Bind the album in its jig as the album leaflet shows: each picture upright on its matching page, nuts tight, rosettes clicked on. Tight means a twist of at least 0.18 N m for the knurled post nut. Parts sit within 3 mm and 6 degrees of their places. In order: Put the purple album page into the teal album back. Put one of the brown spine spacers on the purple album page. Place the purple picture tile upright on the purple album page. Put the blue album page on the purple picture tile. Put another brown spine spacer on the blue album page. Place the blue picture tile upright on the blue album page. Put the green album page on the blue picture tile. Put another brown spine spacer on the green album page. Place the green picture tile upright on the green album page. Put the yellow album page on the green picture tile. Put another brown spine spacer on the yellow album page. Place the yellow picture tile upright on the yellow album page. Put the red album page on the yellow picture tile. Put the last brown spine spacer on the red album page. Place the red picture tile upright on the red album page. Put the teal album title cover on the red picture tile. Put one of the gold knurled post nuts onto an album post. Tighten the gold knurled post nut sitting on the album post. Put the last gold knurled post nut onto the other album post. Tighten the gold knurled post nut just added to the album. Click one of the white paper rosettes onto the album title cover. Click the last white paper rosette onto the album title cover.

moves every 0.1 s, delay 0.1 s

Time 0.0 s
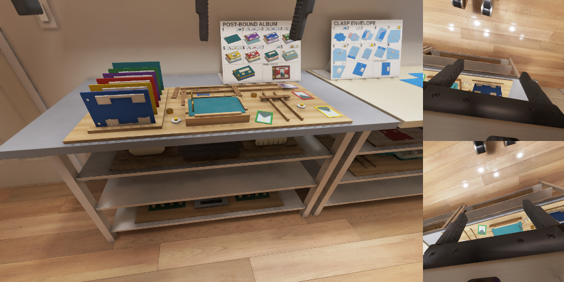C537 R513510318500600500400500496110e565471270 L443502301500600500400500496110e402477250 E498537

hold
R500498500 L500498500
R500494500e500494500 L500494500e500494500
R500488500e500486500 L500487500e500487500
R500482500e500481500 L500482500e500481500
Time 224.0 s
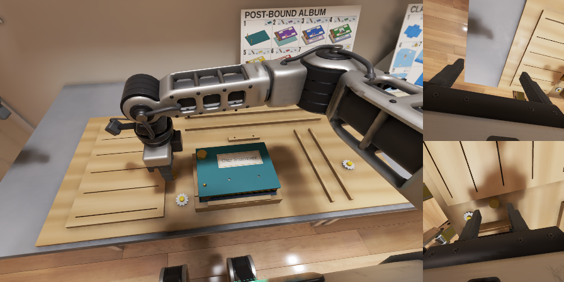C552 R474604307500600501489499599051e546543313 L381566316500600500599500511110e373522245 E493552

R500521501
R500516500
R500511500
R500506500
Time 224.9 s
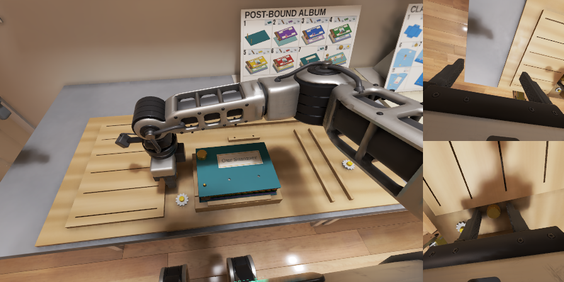C552 R474613308500600501489499599040e546548311 L381566316500600500599500511110e373522245 E493552

hold
hold
hold
R501486500500499500500
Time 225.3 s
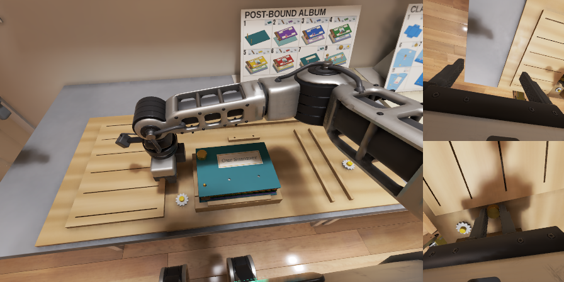C552 R474613308500600501489499599024e546548311 L381566316500600500599500511110e373522245 E493552

R501473499500496500500
R503470498500489500500
R504472497500481500500
R506468496500473499500
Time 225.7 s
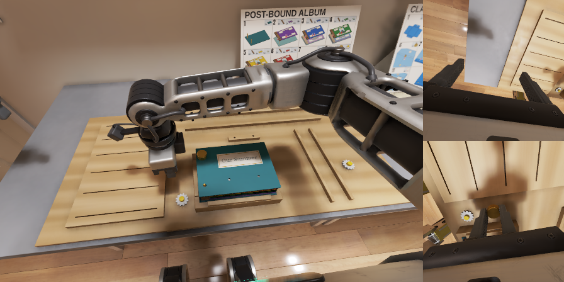C552 R475603307499600501477499597024e547544313 L381566316500600500599500511110e373522245 E493552

R508463495500467499500
R509463494500463500500
R509468493499460500500
R509479493500459499500
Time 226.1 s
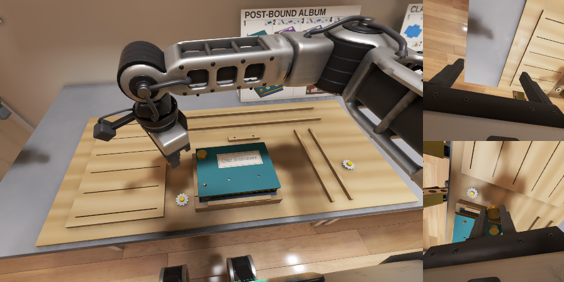C552 R479587305499600501433499574024e550535314 L381566316500600500599500511110e373522245 E493552

R509490493500459499500
R509497494500459499500
R509499494500459500500
R509500493500459500500
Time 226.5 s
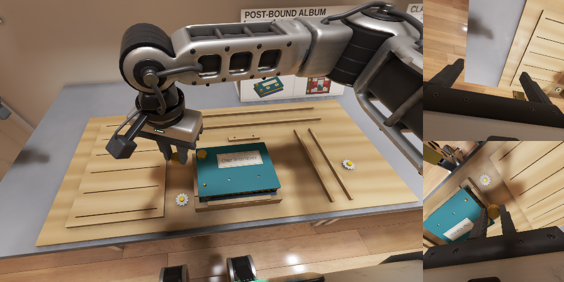C552 R482583302500600501402499521024e553531314 L381566316500600500599500511110e373522245 E493552

R509500493500459499500
R510501493500459499500
R509502494500459500500
R509504494500459500500
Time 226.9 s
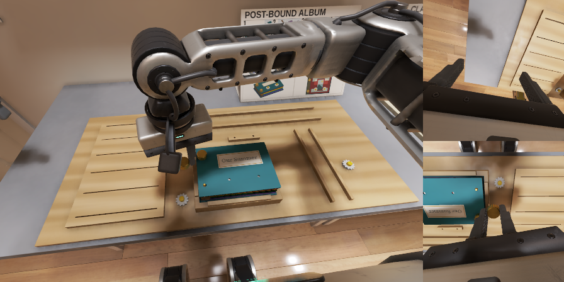C552 R486583299500600500405500467024e557531315 L381566316500600500599500511110e373522245 E493552

R509506493500459499500
R509509493500460499500
R509511494500462500500
R507510495500468500500
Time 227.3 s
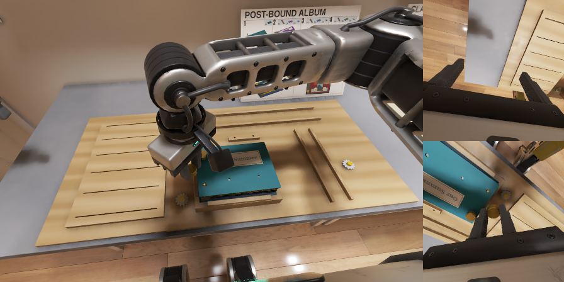C552 R490586296500600500447500415024e560532314 L381566316500600500599500511110e373522245 E493552

R505508496500475500500
R504512498500483500500
R502515499500490500500
R501510499
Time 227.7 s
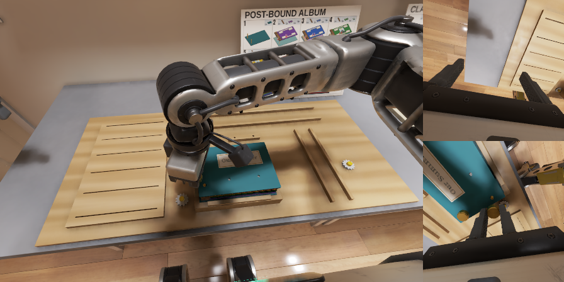C552 R493591295500600500478500402024e562534314 L381566316500600500599500511110e373522245 E493552

R500503500500499500500
hold
hold
hold
R507502498
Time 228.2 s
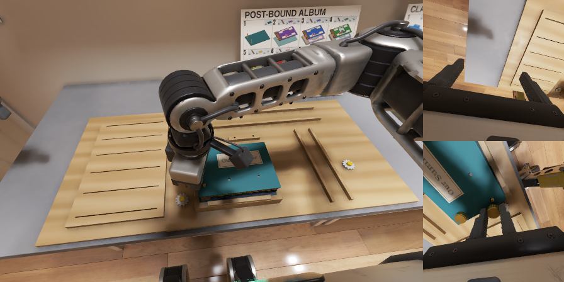C552 R493593294500600500481500402024e562536314 L381566316500600500599500511110e373522245 E493552

R513504496
R510506497500500499500
R504506499500504499500
R501504500500525499500
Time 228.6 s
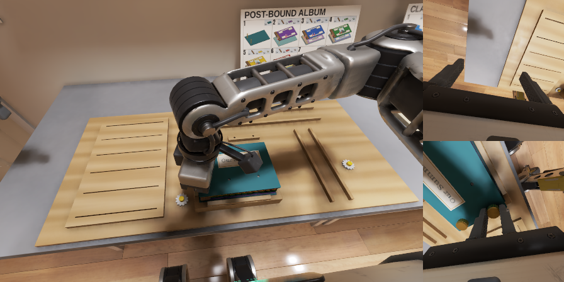C552 R496595293500600500480500402024e565536314 L381566316500600500599500511110e373522245 E493552

R500502500500547500500
R500500500501557500500
R500500500501559501500
R500500500501559501500
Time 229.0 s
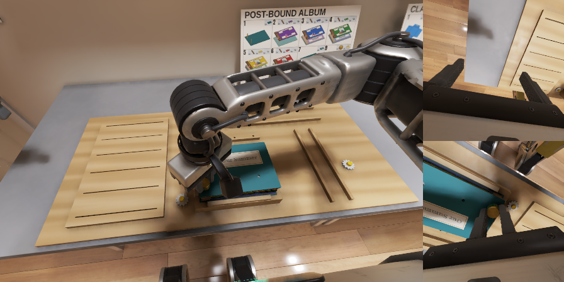C552 R496596293501600500422501437023e565539313 L381566316500600500599500511110e373522245 E493552

R500500500500560500500
R499500500500560501500
R499500500500559501500
R499500500500559501500
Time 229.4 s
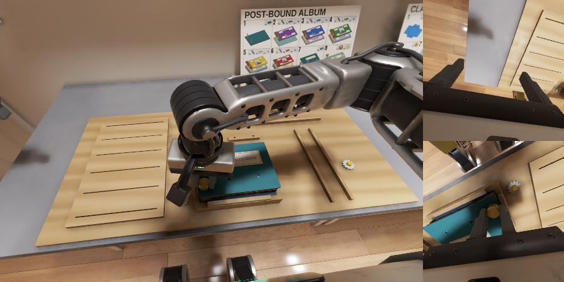C552 R497596293501600500402501521023e566542313 L381566316500600500599500511110e373522245 E493552

R499500500500560501500
R499500500501560501500
R499500500501560501500
R498500500501560501500
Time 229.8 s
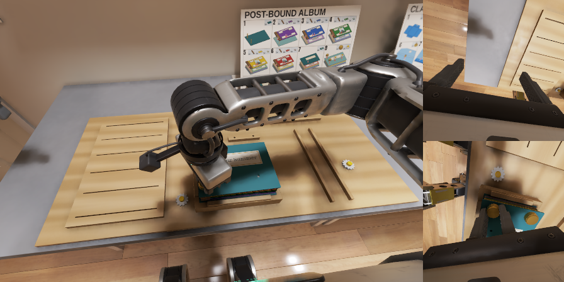C552 R497596293501600500455500589023e566546312 L381566316500600500599500511110e373522245 E493552

R498500501501560501500
R498500501501559501500
R498500501501559501500e500500500
R498500501501560501500e500496501
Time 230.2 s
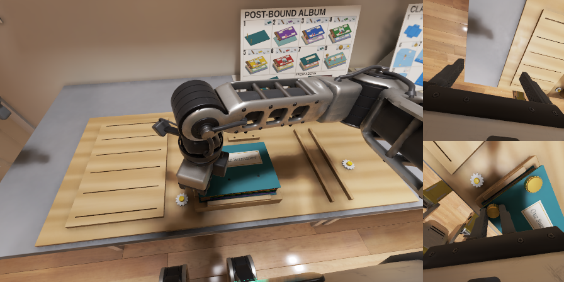C552 R497596293501600500530500595023e566550311 L381566316500600500599500511110e373522245 E493552

R499500502501560501500
R499500502501560500500e500501500
R499500502501560500500e499496501
R499500502501560500500
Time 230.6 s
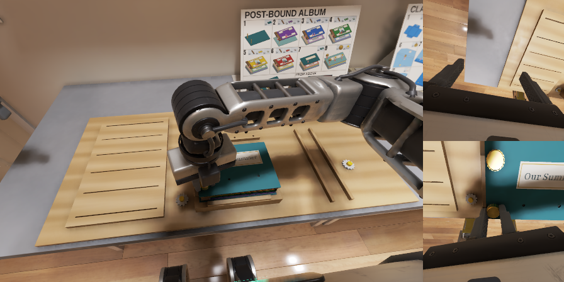C552 R497596293500600499597500525023e566550311 L381566316500600500599500511110e373522245 E493552

R500500502501560500500
R500500502501560500500
R500500502501556500500
R500500502501535500500
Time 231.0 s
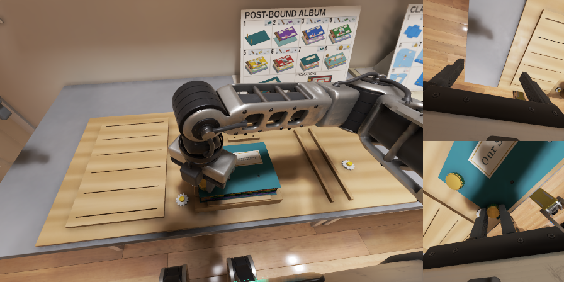C552 R496596293500600500581500441023e566553310 L381566316500600500599500511110e373522245 E493552

hold
R501500501501502499500
hold
hold
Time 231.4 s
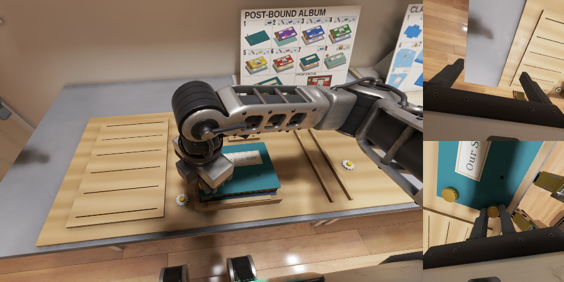C552 R496596293500600500566500425023e565555309 L381566316500600500599500511110e373522245 E493552

R501500501501500500511
hold
R500500501
R500500501500499500500
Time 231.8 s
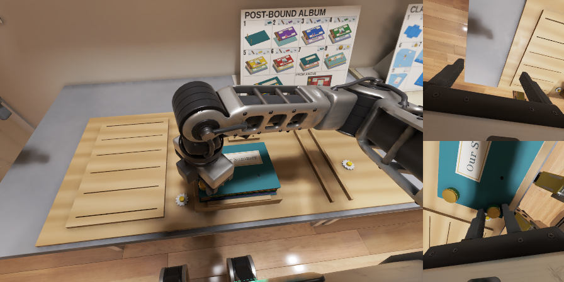C552 R497596293500600501566500425034e566555309 L381566316500600500599500511110e373522245 E493552

R500500500500495500500
R500500500500475500500
R500500500500453499500
R500500500500443499500
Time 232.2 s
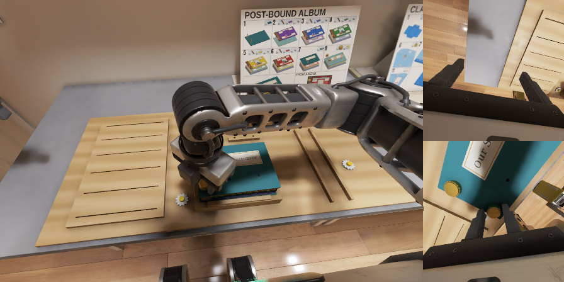C552 R497596293500600501583500445034e566554310 L381566316500600500599500511110e373522245 E493552

R500500500500441500500
R500500500499440500500
R500500500499440500500
R500500500500441500500
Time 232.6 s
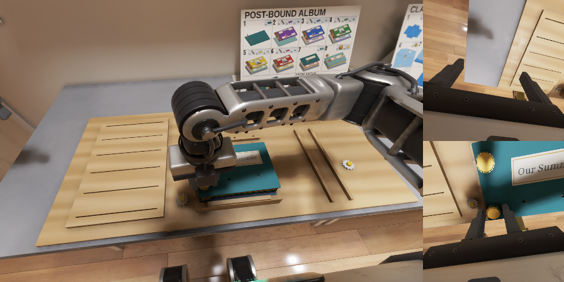C552 R497596293500600500595500530034e566549311 L381566316500600500599500511110e373522245 E493552

R500500500500441500500
R500499500500440500500
R500499500500440500500
R500500500500441500500
